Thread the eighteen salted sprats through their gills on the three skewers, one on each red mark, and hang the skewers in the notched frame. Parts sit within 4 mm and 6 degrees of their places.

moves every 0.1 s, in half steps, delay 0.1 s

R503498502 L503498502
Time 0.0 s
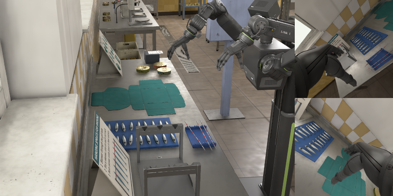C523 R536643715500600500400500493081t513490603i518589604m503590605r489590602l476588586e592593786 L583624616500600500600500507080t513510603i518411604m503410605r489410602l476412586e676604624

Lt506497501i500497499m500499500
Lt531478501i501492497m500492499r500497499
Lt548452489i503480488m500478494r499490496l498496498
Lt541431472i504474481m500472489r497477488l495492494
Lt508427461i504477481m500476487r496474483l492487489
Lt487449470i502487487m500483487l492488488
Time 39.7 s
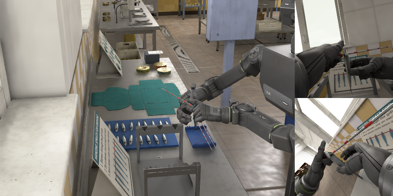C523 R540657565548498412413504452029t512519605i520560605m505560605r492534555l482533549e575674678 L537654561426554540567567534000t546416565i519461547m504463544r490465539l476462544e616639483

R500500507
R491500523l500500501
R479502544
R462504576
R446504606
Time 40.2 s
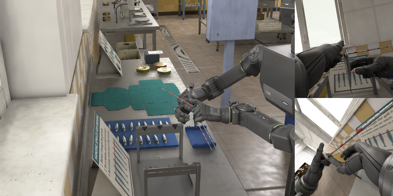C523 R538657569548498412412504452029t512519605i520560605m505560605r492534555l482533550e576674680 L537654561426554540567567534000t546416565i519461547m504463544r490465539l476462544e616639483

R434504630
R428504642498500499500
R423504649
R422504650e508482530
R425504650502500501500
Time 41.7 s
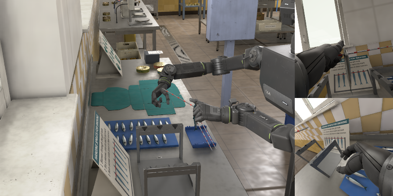C523 R514677642533555424406510467029t512519605i520560605m505560605r492534555l482533550e590654709 L537654562426554540567567534000t546416565i519461547m504463544r490465539l476462544e616640483

R525568586576512524500
R526568584578512525500
R528568583577512527500
R528568583575510525500
R526570579572510526500
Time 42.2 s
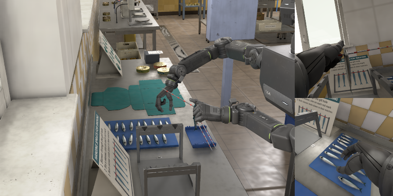C523 R518695663513593466402507482029t512519605i520560605m505560605r492534555l482533550e596627718 L537654562426554540567567534000t546416565i519461547m504463544r490465539l476462544e616640483

R522572569564508523500
R517574556552506519500
R513564538537506514500
R508552520
R506532509
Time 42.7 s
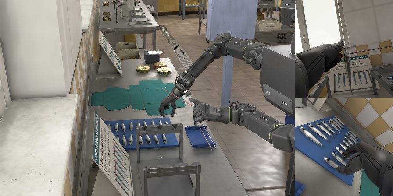C523 R521708674502600497401501487029t512519605i520560605m505560605r492534555l482533550e596627718 L537654562426554540567567534000t546416565i519461547m504463544r490465539l476462544e616640483

R503516502
R503506500502500501500
R503500500
hold
hold
hold
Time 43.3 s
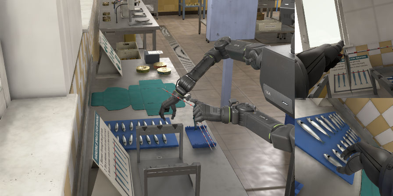C523 R521711675501600500401501488029t512519605i520560605m505560605r492534555l482533550e597631718 L537654562426554540567567534000t546416565i519461547m504463544r490465539l476462544e616640483

hold
hold
R504496498
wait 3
R500512500t500503500i500497500m500497500
R499524502t500505499i500498499m500498499l501500499
R496536502502502501500t500502500i500498500m500498500l501500500
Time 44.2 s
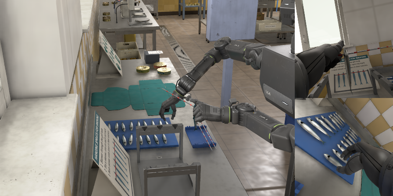C523 R521712675501600500401501488026t513520605i520558605m505558605r492534555l482533550e597632718 L537654562426554540567567534000t546416565i519461547m504463544r490465539l476462544e616640483

R497540500t500503499i500499500m500499500
R500536500t501507498i500497499m500497499r500500498l500500499
R503526500t500499500i500499500m500499500r500499500l500501500
R503514500r500500501l500501500
Ri500501501m500501501r500500501l500500501
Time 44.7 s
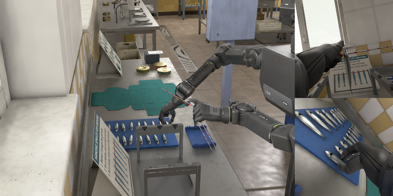C523 R520719675500600500401500488019t513524604i520556605m505556605r492533555l482533550e598640717 L537654562426554540567567534000t546416565i519461547m504463544r490465539l476462544e616640483

Rm500502501
hold
hold
Rt500505501i500494500m500496501
Rt500505500m500496500
Rt500505500i500494500m500495500
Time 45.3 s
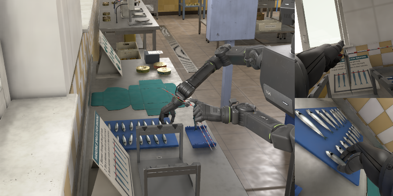C523 R520719675500600501401500488018t512524605i520554606m505554605r492534556l482533550e598641717 L537654561426554540567567534000t546416565i519461547m504463544r490465539l476462544e616640483

Rt500502500i500498500m500499500
Rt501507498i499497498m500499499r500500499l500500499
Rt501512497i499495498m500497499r500500498l500500498
Rt501514496i499494498m500495498r500500497l501500498
Ri499493498l501500498
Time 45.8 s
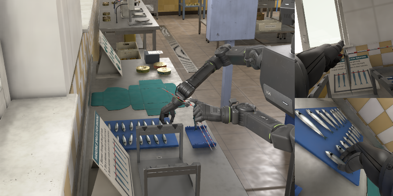C523 R520719675500600501401500488014t513526605i520552605m505552605r492534554l482533549e598641717 L537654561426554540567567534000t546416565i519461547m504463544r490465539l476462544e616640483

Rr500500498l501500498
Rr500500498
Rr500500498l500500498
hold
R503498500r500500498l500500498
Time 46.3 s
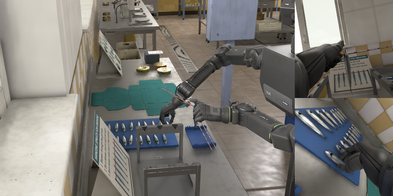C523 R520719675500600501401500488013t512526605i520552605m505551605r492533551l482533546e598641717 L537654561426554540567567534000t546416565i519461547m504463544r490465539l476462544e616640483

R503492500
R501472498498500499500
R501444496497502498500r500501498l500501499
R497418483490508493500
R491402467479518485500
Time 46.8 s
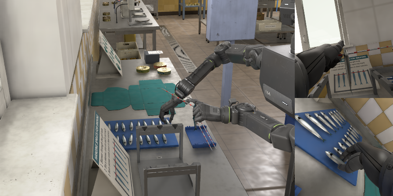C523 R519714675501600499401501489013t512526605i520552605m505552605r492534549l482534544e597638718 L537654562426554540567567534000t546416565i519461547m504463544r490465539l476462544e616640483

R483396451466524476500
R479400439452526467500r500501499l500501499
R478406431442522464500
R477410425434516466500
R477414425429508470500
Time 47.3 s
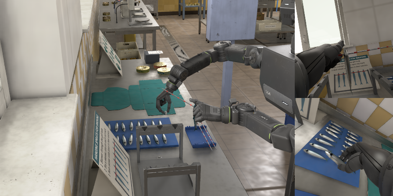C523 R516695664517594471402518503013t512526605i520552605m506552605r492535547l482535543e595636717 L537654561426554540567567534000t546416565i519461547m504463544r490465539l476462544e616640483

R477416428425502472500r499501500
R479422432423494478500
R480426435421490484500
R479430436421486491500
R480432437420484496500
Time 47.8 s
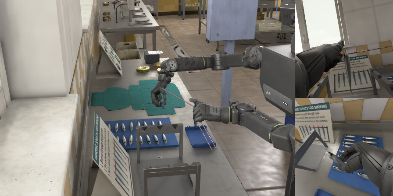C523 R511677647533560427407533485013t512526605i520552605m506552605r491536547l482535543e589651710 L537654562426554540567567534000t546416565i519461547m504463544r490465539l476462544e616640483

R482436439421482501500
R482438439422480504500
R484442440424480508500
R484444440426482512500
R492452438436484511500
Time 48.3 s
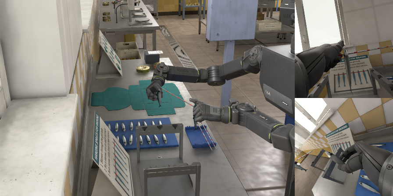C523 R507665636542521412410518461013t512526605i520552605m506552605r491536547l482535543e584663699 L537654562426554540567567534000t546416565i519461547m504463544r490465539l476462544e616640483

R504462435449488511500
R514474439465492508500
R520484450
R518492467
R513496482
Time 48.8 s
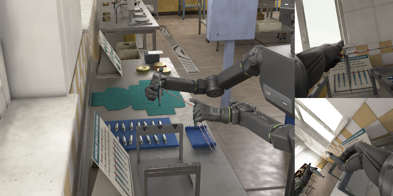C523 R508658625548498412412500452013t512526605i520552605m506552605r491536547l482535543e580673687 L537654561426554540567567534000t546416565i519461547m504463544r490465539l476462544e616640483

hold
hold
hold
R503500495
R504500491
R506502487
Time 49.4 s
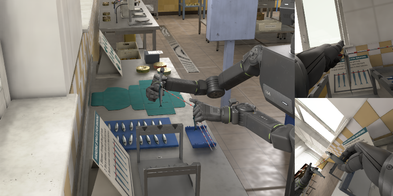C523 R509658623548498412412500452013t512526605i520552605m506552605r491536547l482535543e581674686 L537654561426554540567567534000t546416565i519461547m504463544r490465539l476462544e616640483

R506502487
R504500491
R505498493t502513496
R506498492
R510498485
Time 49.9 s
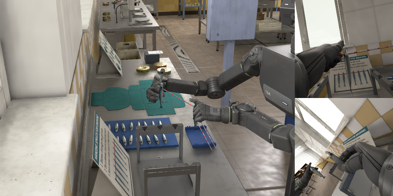C523 R509658621548498412412500452013t512526605i520552605m506552605r491536547l482535543e581675685 L537654561426554540567567534000t546416565i519461547m504463544r490465539l476462544e616640483

R519498472
R529498455501500498500
R542498429502500497500e514512498
R555496407502500497500
R563494393502500497500
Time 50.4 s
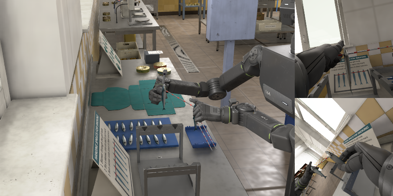C523 R513658615548498412412501452013t512526605i520552605m506552605r491536547l482535543e583676685 L537654561426554540567567534000t546416565i519461547m504463544r490465539l476462544e616640483

R568496384503500495500
R570494383502500494500
R571494384502500494500
R571494384502500494500
R569494387
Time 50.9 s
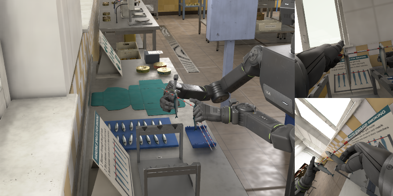C523 R526658592548498412412505452013t512526605i520552605m506552605r491536547l482535543e585679682 L537654561426554540567567534000t546416565i519461547m504463544r490465539l476462544e616640483

R560496400502500497500
R549496419e482500477
R536498445501500498500
R524498466
R514500483
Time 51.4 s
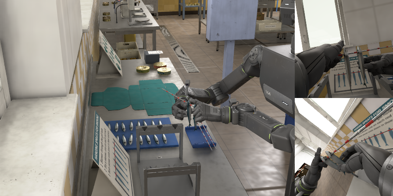C523 R536657573548498412413508452013t512526605i520552605m506552605r491536547l482535543e582681678 L537654561426554540567567534000t546416565i519461547m504463544r490465539l476462544e616640483

hold
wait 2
R503498500
hold
Rt501506498i500497499m500497499
Rt501500500i500499500m500499500
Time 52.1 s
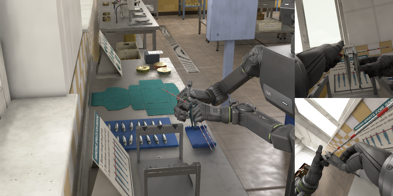C523 R538657571548498412413508452013t512526605i520552605m506552605r491536547l482535543e582681677 L537654561426554540567567534000t546416565i519461547m504463544r490465539l476462544e616640483

R502500501t500499500i500501500m500501500
Rt500499500i500502500m500502500
Rt500499500i500502500m500503500
Rt500498500i500503500m500503500
Rt500494500i500506500m500506500r500500501l500499502
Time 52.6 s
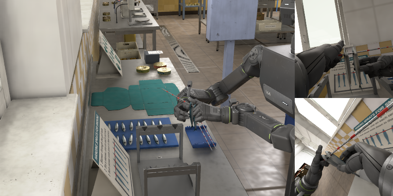C523 R538657571548498412413508452018t513524605i520554606m506554605r491536547l482535543e582681677 L537654561426554540567567534000t546416565i519461547m504463544r490465539l476462544e616640483

R503498500t500495500r500498505l501498503
Rl501498504
Rr500499502l500500503
Rr500500502l500500502
Rr500499502
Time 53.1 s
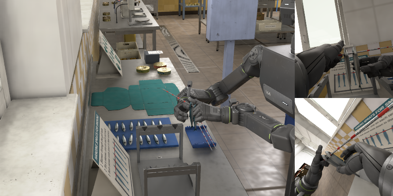C523 R538657571548498412413508452029t513519605i520560606m506560605r491534552l482533548e582681677 L537654561426554540567567534000t546416565i519461547m504463544r490465539l476462544e616640483

Rr500499502l501499502
R500500503r500500502l500500501
R495500514l500500502
R488500528
R475502553r500500501
R459504583
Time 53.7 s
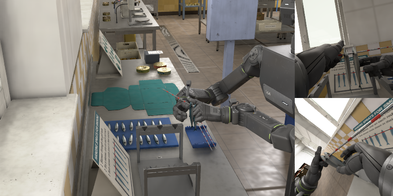C523 R536657573548498412413508452029t513518605i520560606m506560605r491533555l482533550e582680677 L537654561426554540567567534000t546416565i519461547m504463544r490465539l476462544e616640483

R443504609
R432504628
R427504639
R425504645
R428506642502500501500
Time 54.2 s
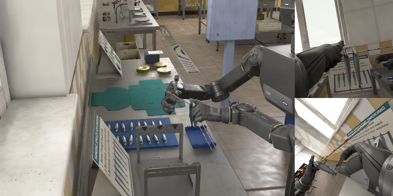C523 R524659596548498412413508452029t513518605i520560606m506560605r491533555l482533550e585678684 L537654561426554540567567534000t546416565i519461547m504463544r490465539l476462544e616640483

R431508637506500502500
R445516620517502507500
R464528597531506512500
R482542571547508516500
R497554549561510521500e507448556
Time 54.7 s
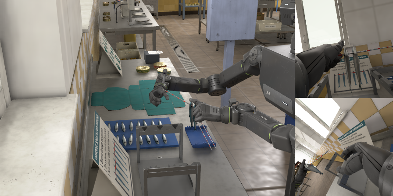C523 R512664622545512412411510456029t513518605i520560606m506560605r491533555l482533550e583671692 L537654561426554540567567534000t546416565i519461547m504463544r490465539l476462544e616640483

R505558538569510524500e512442560
R512562532572512526500
R513562531572512526500
R512564528572512526500
R513564526572512526500
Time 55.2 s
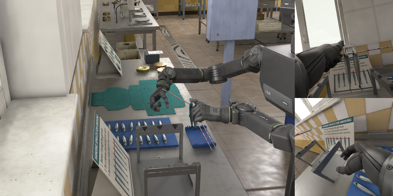C523 R512677628534555424406513468029t513518605i520560606m506560605r491533555l482533550e586662701 L537654562426554540567567534000t546416565i519461547m504463544r490465539l476462544e616639483

R513564526572512526500
R514564525572512526500
R513566524572512526500
R513568524572512526500
R511568522572512526500
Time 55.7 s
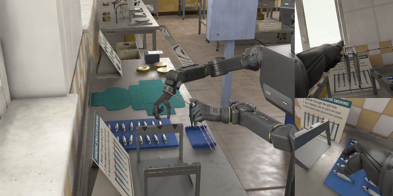C523 R514692635517589458402510482029t513518605i520560606m506560605r491533555l482533550e587654707 L537654562426554540567567534000t546416565i519461547m504463544r490465539l476462544e616639483

R511568520568510525500
R510570517558510521500
R508566513543508515500
R507558507528504509500
R505542503
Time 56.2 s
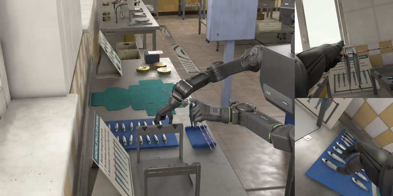C523 R515706640502600496400501491029t513518605i520560606m506560605r491533555l482533550e586660703 L537654561426554540567567534000t546416565i519461547m504463544r490465539l476462544e616639483

hold
R503510500
hold
hold
hold
R502512501t500502500i500499500
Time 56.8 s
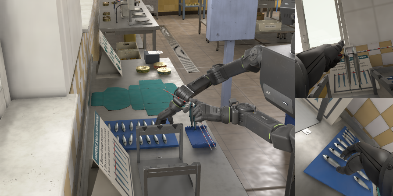C523 R515710640500600500400500491029t513518605i520560606m506560605r491533555l482533550e586662701 L537654561426554540567567534000t546416565i519461547m504463544r490465539l476462544e616639483

R500524503500502500500t500506499i499496499m500498499r500501499l501500499
R500538503t500502500i500498500m500498500r500501500l501500500
R500542503499502502500
R502538501r500500501
R503526500
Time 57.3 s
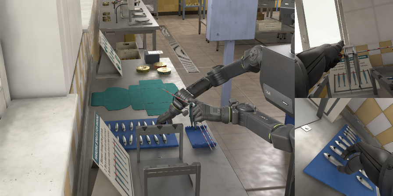C523 R515716640500600500400500492025t513521605i520558606m506558605r492534555l482533550e587665700 L537654561426554540567567534000t546416565i519461547m504463544r490465539l476462544e616639483

R503514500
R503506500
hold
hold
hold
hold
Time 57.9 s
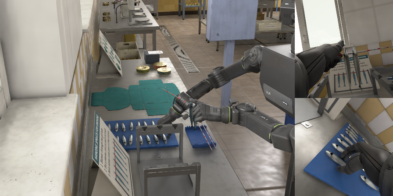C523 R515719640500600500400500492025t513521605i520558606m506558605r492534556l482533550e588666700 L537654561426554540567567534000t546416565i519461547m504463544r490465539l476462544e616639483

Rt500506500i500494500m500495500
hold
Ri500494500m500495500
Rt500506500i500494500m500495500
Rt500501500i500499500m500495500
Rt500505498i499497499m500499499
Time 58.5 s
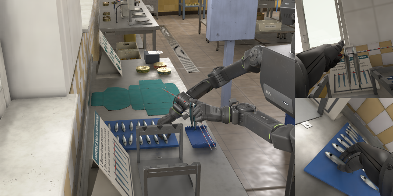C523 R515719640500600500400500492015t512524606i521552606m506552606r492534556l482533550e588666700 L537654561426554540567567534000t546416565i519461547m504463544r490465539l476462544e616639483

Rt501510497i499495498m499498498r500500498l500500499
Rt501515495i499493497m499496497l500500498
Rm499495498r500500497
Rm500495498l501500498
Rr500500498l501500498
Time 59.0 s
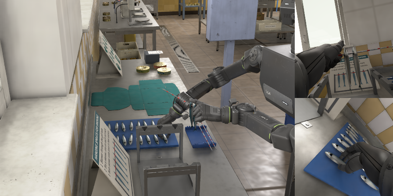C523 R515719640500600500400500492013t512526604i520552605m505552605r492534553l482533548e588666700 L537654561426554540567567534000t546416565i519461547m504463544r490465539l476462544e616639483

Ri498493498r500500498
R503496500r500500498l500500498
R503490500
R500472500r500500498l500500498
R500446500498500496500
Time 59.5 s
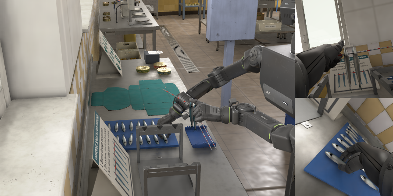C523 R515718640500600500400500492013t512526604i520552605m505552605r492534550l482533545e588665700 L537654561426554540567567534000t546416565i519461547m504463544r490465539l476462544e616639483

R497422498492500487500
R492408494484498474500t502512497r500501498l500501499
R487404491474496460500
R484406489461492451500e452450496
R480410486452490447500e452442496
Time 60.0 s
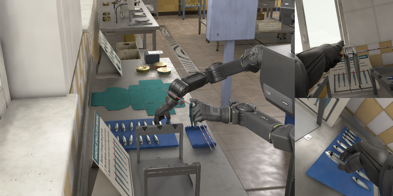C523 R514703639515598491401514490013t512526605i520552605m505552605r492534548l482534544e584660701 L537654561426554540567567534000t546416565i519461547m504463544r490465539l476462544e616639483

R480412486442490450500r500501499l500501499e456444496
R482414487436490455500e467458494
R482416487431492462500e474472492
R482420487427492468500e481484489
R482422487423494473500
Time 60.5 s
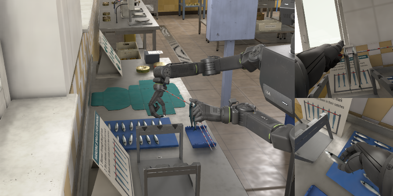C523 R511687636546578457411537473013t512526605i520552605m505552605r492535547l482535543e576651700 L537654562426554540567567534000t546416565i519461547m504463544r490465539l476462544e616640483

R484426489421498481500
R485430490420500486500
R488432489421502491500
R491436489420506496500
R492438487422508499500
